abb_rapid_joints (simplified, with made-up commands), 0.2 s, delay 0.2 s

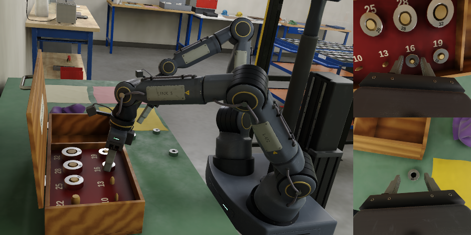R joints -26 -4 -41 120 -8 31 -30, 422 -308 91, 50 14 -85, 25 -97 -1, 65. L joints -19 43 11 73 -31 65 24, 568 27 87, 20 -5 -98, -24 -97 0, 46. Torso joints 424. Base. Camera 715 956 616, -32 -88 -37, -95 29 12
T_ROB_R: MoveAbsJ [-25.9,-4.1,-40.6,120.4,-8.0,30.9,-29.6], v10, fine, tool0;
T_ROB_R: g_MoveTo 64.8;
T_ROB_L: MoveAbsJ [-18.5,42.8,11.0,73.3,-31.1,64.8,24.0], v10, fine, tool0;
T_ROB_L: g_MoveTo 46.5;
Set_torso [423.6];
Set_base [0.0,0.0,0.0];

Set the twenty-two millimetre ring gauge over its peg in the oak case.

T_ROB_L: MoveAbsJ [-20.1,40.2,11.8,67.4,-29.5,73.0,21.7], v200, fine, tool0;
Set_base [0.0,0.1,0.0];
